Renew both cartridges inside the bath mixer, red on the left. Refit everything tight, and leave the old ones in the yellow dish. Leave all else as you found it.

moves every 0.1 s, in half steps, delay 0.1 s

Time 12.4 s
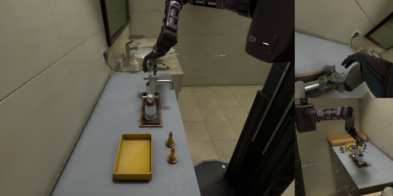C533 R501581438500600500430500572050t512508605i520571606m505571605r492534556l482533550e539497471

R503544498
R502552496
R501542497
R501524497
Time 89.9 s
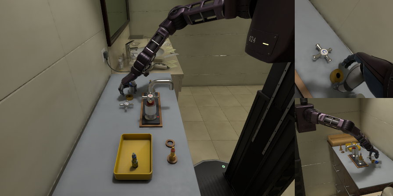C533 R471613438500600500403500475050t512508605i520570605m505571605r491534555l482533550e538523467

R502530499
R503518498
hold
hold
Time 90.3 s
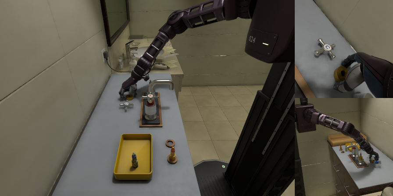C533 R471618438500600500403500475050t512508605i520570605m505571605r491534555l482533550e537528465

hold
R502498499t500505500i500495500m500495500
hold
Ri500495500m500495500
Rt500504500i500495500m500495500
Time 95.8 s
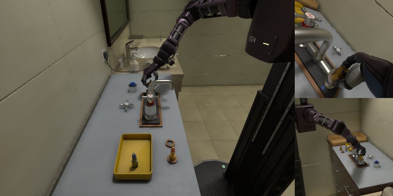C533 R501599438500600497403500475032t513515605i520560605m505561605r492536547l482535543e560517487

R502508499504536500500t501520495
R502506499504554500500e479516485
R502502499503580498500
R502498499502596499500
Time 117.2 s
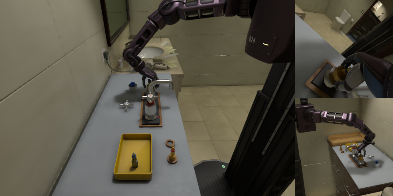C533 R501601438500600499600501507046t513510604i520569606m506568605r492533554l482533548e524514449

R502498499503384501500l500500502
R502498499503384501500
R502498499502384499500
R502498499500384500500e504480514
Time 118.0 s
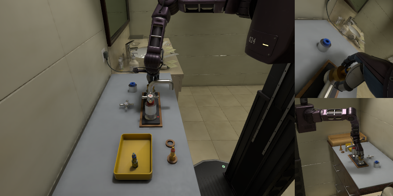C533 R501602439501600500492500600046t513510604i520569606m506568605r492533555l482533550e524505449

R501498497498384501500
R502500499500384500500
R502500499500386500500
R502502496498388501500
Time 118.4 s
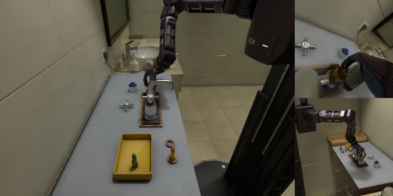C533 R501601438501600500430501572046t513510604i520569606m506568605r492533555l482533550e533506464

R502500499498404501500
R501498502499422503500e616568588
R499498506499434503500e602562569
R500498514501434502500e571532543
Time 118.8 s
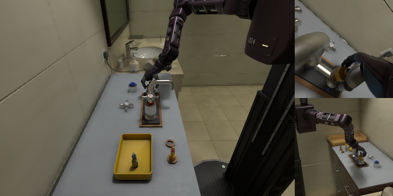C533 R501601437501600500400501510046t513510604i520569606m506568605r492533555l482533550e548512480

R500500507500422500500e537502522
R500500500497416499500
R497498499497438502500
R496496500499472503500e494484499
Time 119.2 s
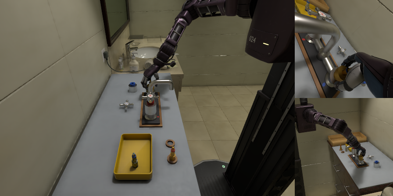C533 R502601438501600501408502461046t513510604i520569606m506568605r492533555l482533550e557514485

hold
R500500500500500500500
hold
hold
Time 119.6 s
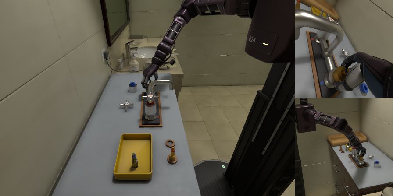C533 R501601438500600500418500443046t513510604i520569606m506568605r492533555l482533550e556512485

R501500497500502500500t500505500i500495499m500495500
R502500499500504500500
R502500499500506500500t499505500i500495500
R502498499500508500500t499504500i500496500m500496500e513512506
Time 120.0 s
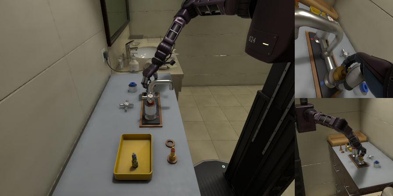C533 R501601438500600500417500445038t513514604i520564605m506564605r492533555l482533550e556513485

R502500496500514500500t500504500i500496500m500496500e519524507
R503500498500528500500t500501500i500499500m499500500
R503500498502560499500t501508498i500496499m499497499r500501499l500500499
R502500499502594499500t502516497i499493499m500493498r500500498l500500498
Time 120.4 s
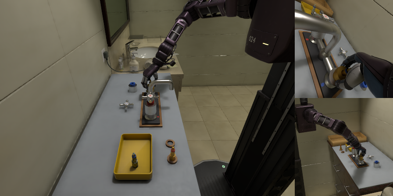C533 R501601438500600500410500457036t512515605i520563605m505564605r492533555l482533550e559517486

R499498498501614502500t503520495i499489498m500489497r500500497l501500498
R499498498499614503500l501500498e466538472
R499498498499596503500t503520495i498488498m500489497r500500498l501501498
R499498498501578502500r500500498
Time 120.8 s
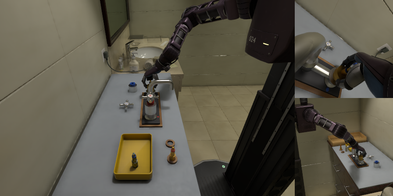C533 R501602438500600499404501527033t512517604i521562605m505562605r492533552l482533548e557525484

R501498497503566501500r500500498l500500498e456510466
R501500494502562499500r500500498l500500498e430472456
R501500494502560499500r500500498e409436441
R501500497502560499500t503519495r500501498l500500498e407422430
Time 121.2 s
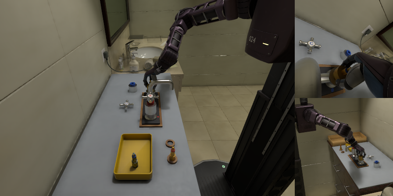C533 R501602438500600499425500566033t512517604i520562606m506562605r492533550l482534545e548526477

R502498499502562499500t504520495l500501498e425434431
R501498502502572499500e439452432
R501498502502590499500r500501499e445466426
R500498500502606499500e453474428
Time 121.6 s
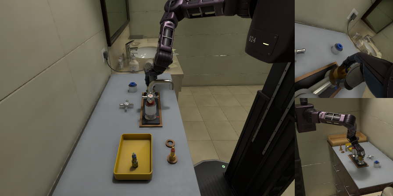C533 R501602438500600500455500589033t513517604i520562606m506562605r492534548l482534543e533514463

R502498499502616499500e463488436
R502500499500618500500e475496448
R502498499500618500500r500501499e483500461
R502498499500618500500e487502468
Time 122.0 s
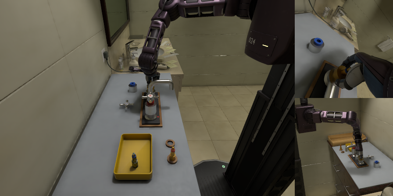C533 R501601438500600500536500593033t513516604i520562606m506562605r492535548l482535543e525511451

R502500499500618500500e491510477
R502498499500618500500e497514492
R502498499498618501500e501518506
R502500499498616501500
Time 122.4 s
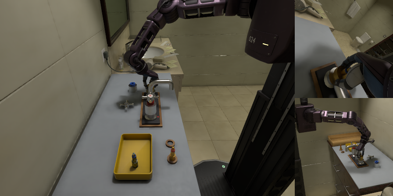C533 R501602438500600501592500539033t513516604i520562606m506561605r492536547l482535543e523512447

R502500499498618501500
R503498501500618500500
R502500499500616500500
R502500499500616500500
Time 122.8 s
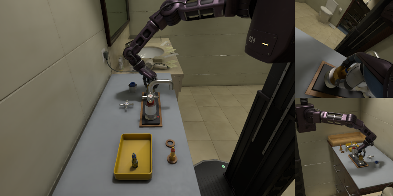C533 R501602438500600501593500462033t513516604i520562606m506562605r492536547l482535543e527516453

R503500498499618503500e562506589
R503498498499618503500e575506595
R503498501499618503500
R502498499498618501500
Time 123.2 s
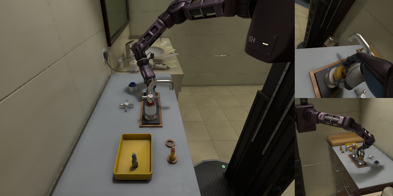C533 R501602438500600501548501412033t513516604i520561605m506561605r492536547l482535543e537517469

R502498499499618503500e573486565
R502498499499598503500
R502498499498556504500
hold
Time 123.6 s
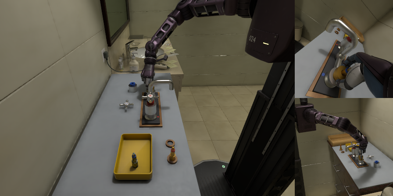C533 R501602438500600501470501405033t512516604i520562606m506562605r492536547l482535543e549514480

hold
R501498497500500500500t502515497i499492498m500493498
Rt502516497
Rt502515497m500494498
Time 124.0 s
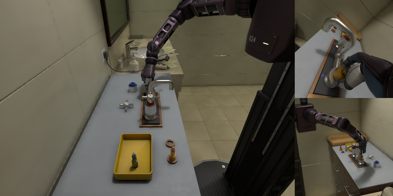C533 R501602438500600500467500406033t512516604i520562605m506562605r492536547l482535543e551514481

Rt501512498i499494499m500495499
Rt501505500i500498500m500498500
R502498499500496500500t500499500i500501500m500501500
R502498499500484500500t500497500i500503500m500503500
R502500499500468500500t500495500i500505500m500505500
R502500499501438502500t500494500i500506500m500506500r500498502l500499502
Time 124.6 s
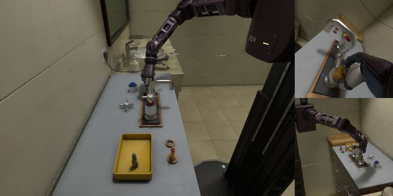C533 R501602438500600500473500404038t512514605i520564606m506564605r492536547l482535543e550514481

R501500497501410502500t500496500i500504500m500504500r500498505l500499504
R501498497500390500500t500499500r500498505l501498504
R500498496502384499500r500500503l500500502
R501498497502382499500r500500502l501499502
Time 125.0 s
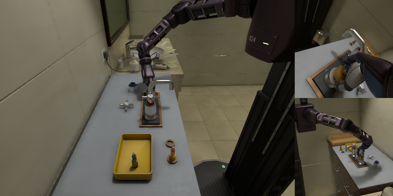C533 R501602438499600500533500406047t512509605i520569606m506569605r492534552l482533547e543518475

R502500496502384499500r500500502l500500501
R503500498502384499500l500499502e441492419
R503500498502382499500r500500502e437470410
R500496500503382501500e445458414
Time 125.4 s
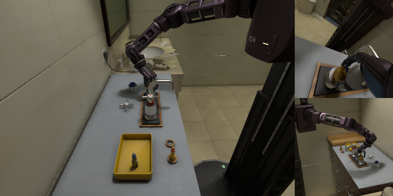C533 R501602438500600499590500457047t512510605i520569606m506569605r492534554l482532549e532520460

R500496500503382501500l500500501
R502496499503382501500r500500501
R503498501503384501500
R502498499503384501500e487464471
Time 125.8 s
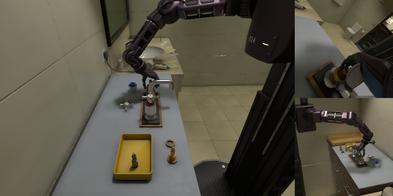C533 R501602438500600500597500525047t512510605i520569606m506569605r492534555l482532550e524513447

R502498499502384499500
R501498497502384499500
R502498499500384500500e505480516
R502498499500384500500e514490538
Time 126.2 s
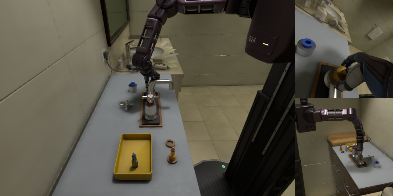C533 R501602438500600501541499591047t512510605i520569606m506569605r492534555l482532550e522506443

R502500499498386501500e520494547
R501500497498386501500
R501498497500386500500
R501496497501386502500
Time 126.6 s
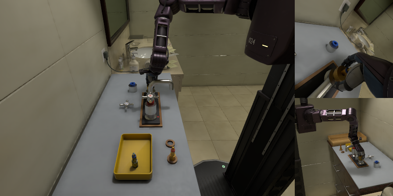C533 R501602438501600500465501594047t512510605i520569606m506569605r492534555l482532550e525505451

R502500499499384503500
R503500498498390501500
R503500498498398501500
R502500496498408501500
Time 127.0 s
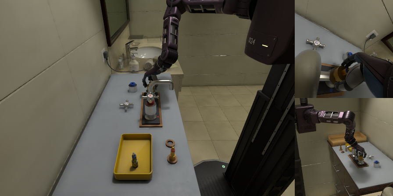C533 R501602438501600500410501544047t512510605i520569606m506569605r492534555l482532550e535507467

R501500502499422503500e619570593
R499498506501432502500e608568576
R499496517502434503500e584540552
R499500510501422502500e546502528
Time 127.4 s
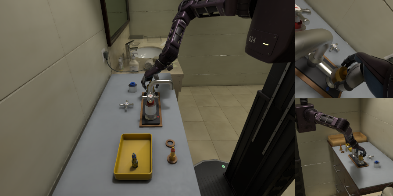C533 R501602438501600501400501493047t512510605i520569606m506569605r492534555l482532550e552515482

R500502500499410498500e506480506
R496498498497426499500
R496496500497460502500
R498498501
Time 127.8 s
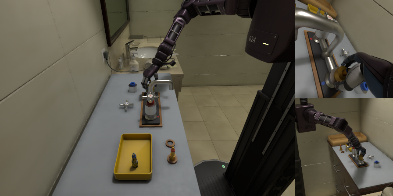C533 R501602438500600500417500445047t512510605i520569606m506569605r492534555l482532550e556513485

hold
hold
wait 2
R499500498
hold
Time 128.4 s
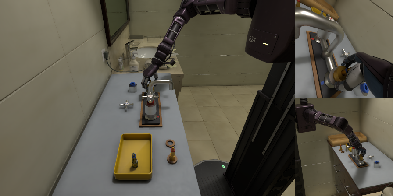C533 R501602438500600500418500443047t512510605i520569606m506569605r492534555l482532550e555512485

hold
R502500499t500501500i500499500m500499500
R502500499500502500500t500505500i500495500m500495500
R502500499500504500500
R501498497500506500500i500495500m500495500e514510508
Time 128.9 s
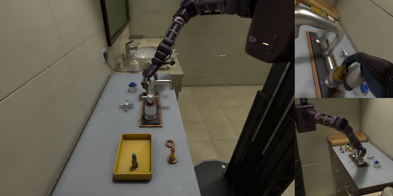C533 R501602438500600500417500444044t512511605i520568606m506567605r492534555l482532550e555512484

R502498499500508500500t500504500i500494500m500495500e517516508
R502500496500514500500t500505500i500494500m500495500e520522509
R502500496500528500500t500501500i500499500m500499500
R503500498502562499500t501511498i499495499m500495498r500500499l501501499
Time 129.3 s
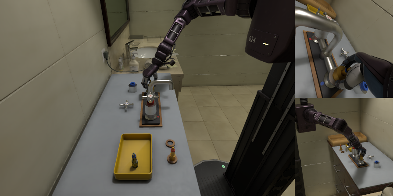C533 R501602438500600500414500448035t512514605i520562606m506562606r492534555l482532550e558515486

R503500501503596501500t503522494i499490497m499490496r500500497l501501498
R501498502501616502500t504528491i498486496m499485494
R500498500499616503500t503526492i498485496l500500498e461536468
R500498500501596502500t502527492i498484496m499483495r500500498l500500498
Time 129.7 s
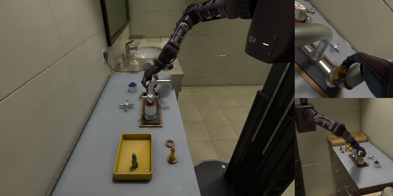C533 R501602438501600500400501501032t513517604i521562605m505563605r492534553l483533548e559523485

R500498500501572502500r500500498
R502498499503556501500t501527491m500484495r500500498l500500498e466514472
R502500496500552500500t501528491r500500498e455492469
R503500493499556498500e421448448
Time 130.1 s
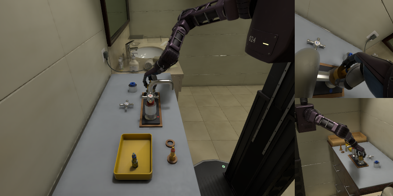C533 R501602438500600500416500554032t514517605i521561605m505561605r492533551l482533546e551527479

R502500496499568498500r500500498l500501498e401424425
R503498501502580499500e405426411
R503498501504594500500e423448409
R503498501502608499500r499501499l500501499e440468415
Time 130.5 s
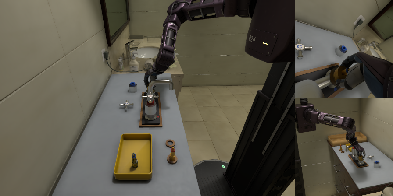C533 R501602438500600499447501585032t512517604i521561605m506562605r492533549l482534544e535516466

R503498501502616499500e456480429
R504498500500620500500e468490440
R504498500500620500500e476502454
R503498498500620500500t504528491r500501499e485504465
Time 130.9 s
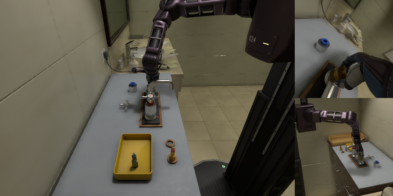C533 R501602438499600500520500598032t512517604i521560605m506562605r491534548l482535543e525511452

R503498498500618500500e491510477
R503498498499620498500e496510486
R503498498500618500500
R502498496500618500500e508520516
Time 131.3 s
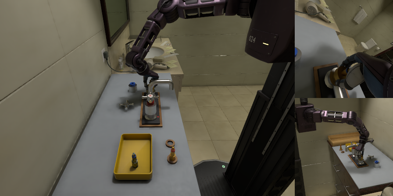C533 R501602439500600500585500552032t512516604i521560605m506562605r492535547l482535543e523512447

R502498496498620501500
R502498496498620501500
R501498497498620501500
R501500497500618500500e546508575
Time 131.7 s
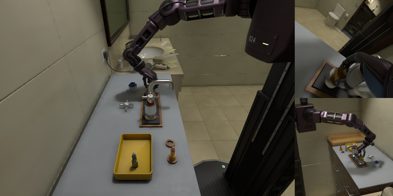C533 R501602438500600500597500474032t512516604i521560605m506562605r492535547l482535543e526516453

R501500497500618500500e561512587
R501498497500620500500t506528491r500501500
R501498497498594501500
R498498497498550501500t512528491
